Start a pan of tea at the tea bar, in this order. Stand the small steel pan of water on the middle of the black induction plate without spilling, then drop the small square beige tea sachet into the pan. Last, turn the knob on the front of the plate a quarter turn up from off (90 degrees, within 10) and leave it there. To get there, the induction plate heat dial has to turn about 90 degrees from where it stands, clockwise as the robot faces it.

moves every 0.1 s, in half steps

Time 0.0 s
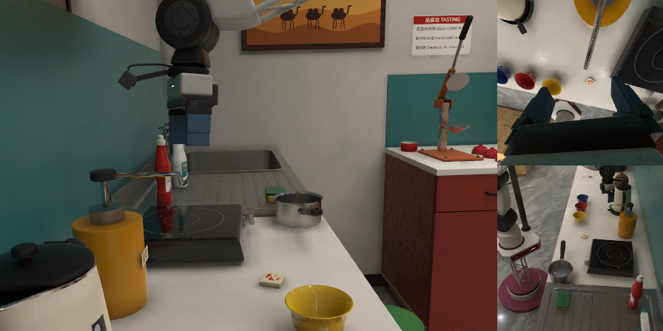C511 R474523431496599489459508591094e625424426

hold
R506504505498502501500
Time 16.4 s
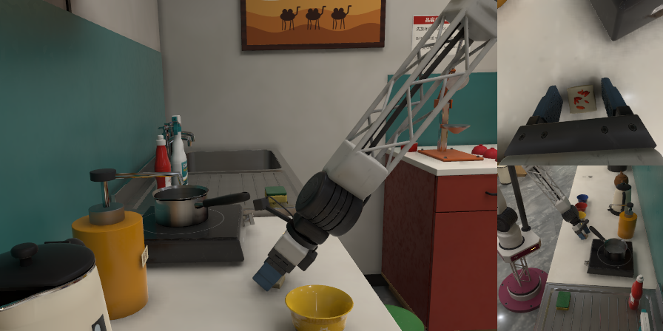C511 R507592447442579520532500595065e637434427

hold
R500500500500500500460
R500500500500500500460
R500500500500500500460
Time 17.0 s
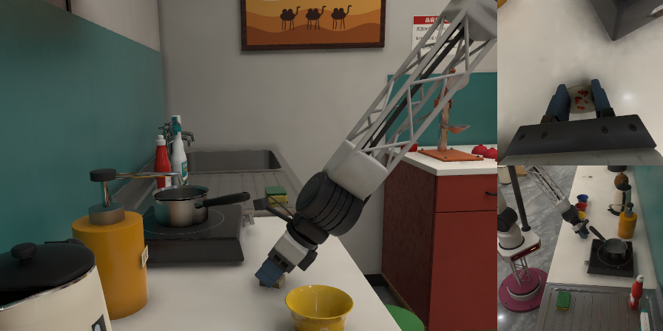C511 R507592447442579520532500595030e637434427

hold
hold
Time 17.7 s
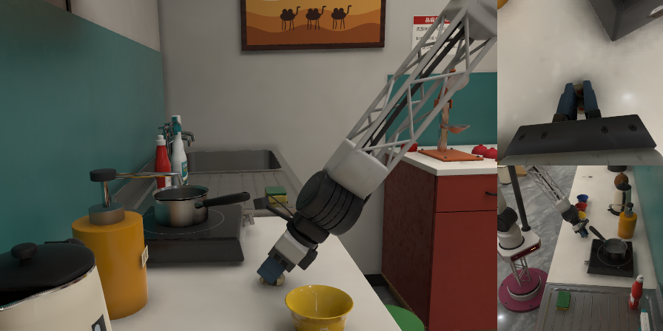C511 R507592447442579520532500595014e638433427

R499468502
R495448504
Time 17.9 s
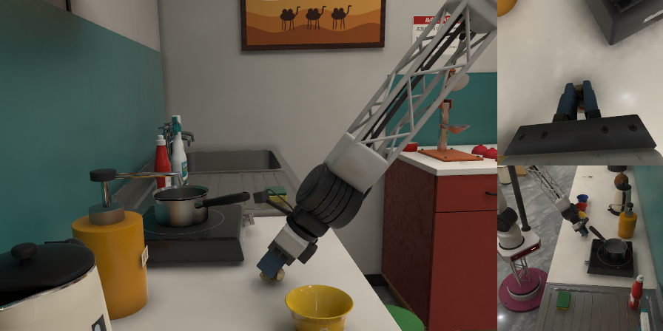C511 R507587448442579520532500595014e638431427

R490436509
R482434518
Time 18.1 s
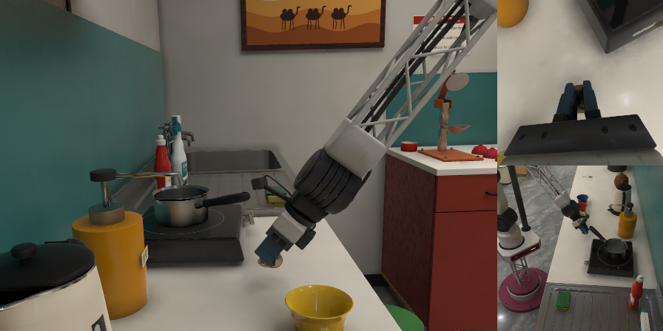C511 R506580449441579520532500595014e639425427

R479448521e499468504
R482466518
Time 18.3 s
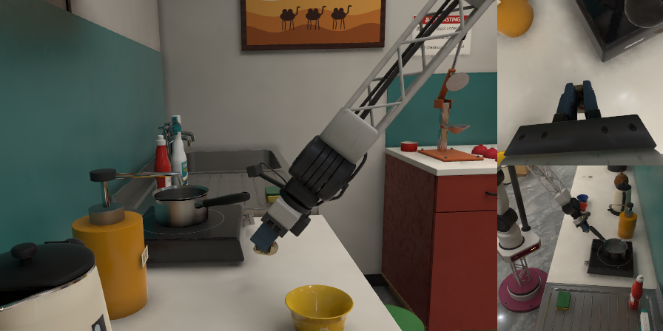C511 R504575451442579520532500595014e639421427

R489480512
hold
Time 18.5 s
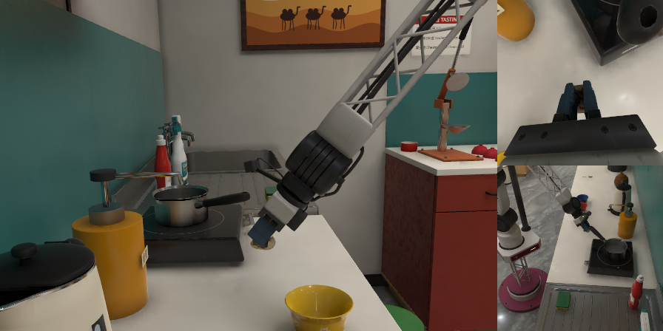C511 R503573452442579520532500595014e638420427

hold
hold
hold
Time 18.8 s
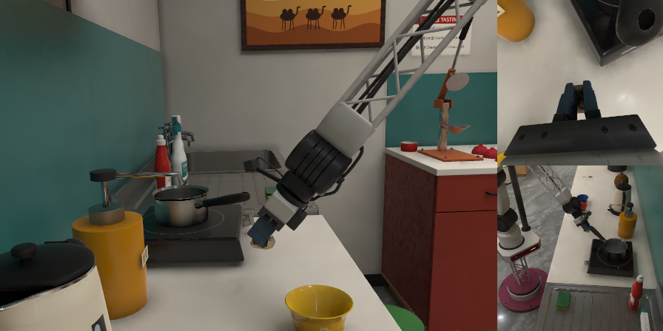C511 R503573452442579520532500595014e638420427

R509492504504496501500
R523482506508488500500
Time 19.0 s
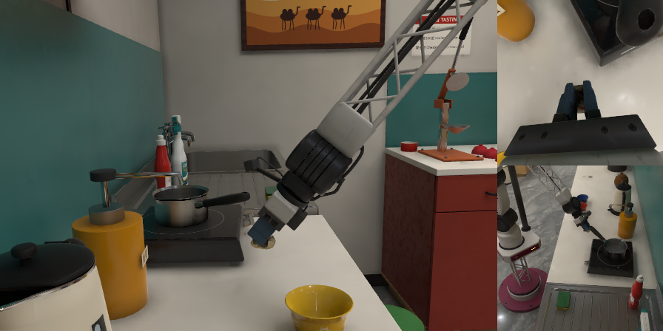C511 R503573452441578520531499595014e639420427

R541468511516476499500
R555456517527466500500
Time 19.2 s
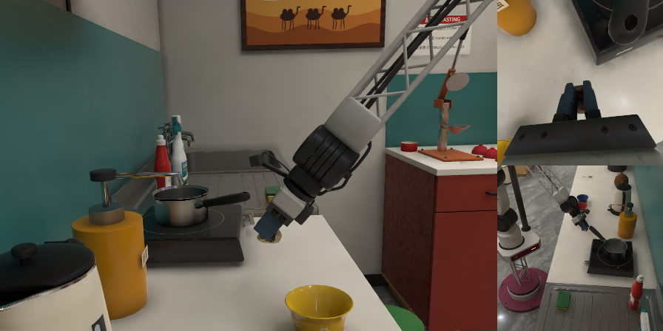C511 R507570453440578519523494597014e645419427

R559446524535456500500
R555444530539452499500
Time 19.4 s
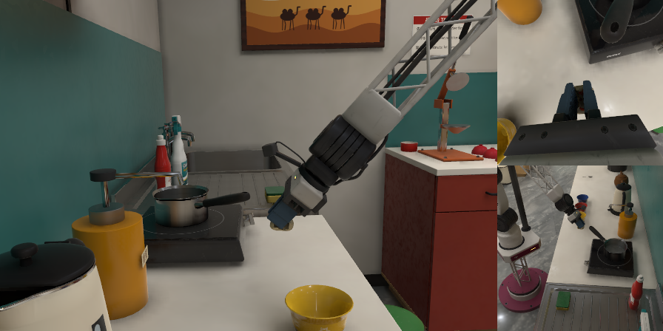C511 R514564456437575519508481598014e656418426

R540446536543452498500
R525448543545454497500
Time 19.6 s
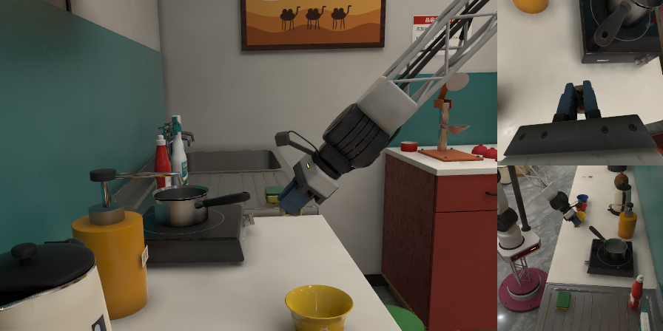C511 R518558460434572519490466594014e665417424

R503454547544454495500
R483460549544454495500
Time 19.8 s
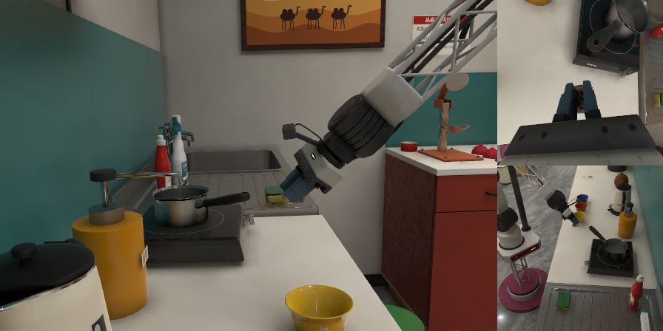C511 R519553464431570520475452584014e669417423

R467472545546454493500
R459480539545454491500
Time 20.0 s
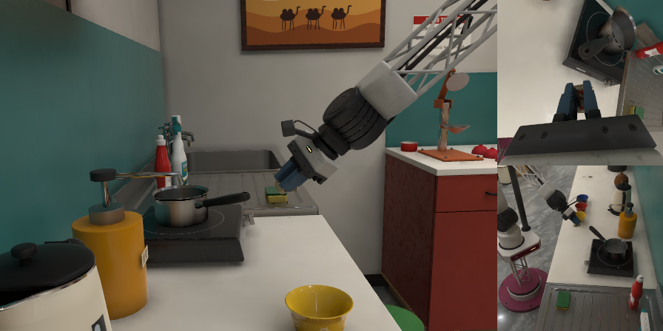C511 R516550469430568519460440569014e668419423

R454486534543454490500
R453490532543454490500
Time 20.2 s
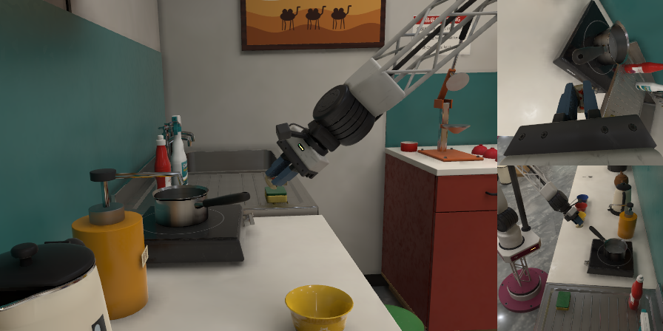C511 R511548473429568518447432551014e665420424

R453494530543454490500
R450494529543452490500
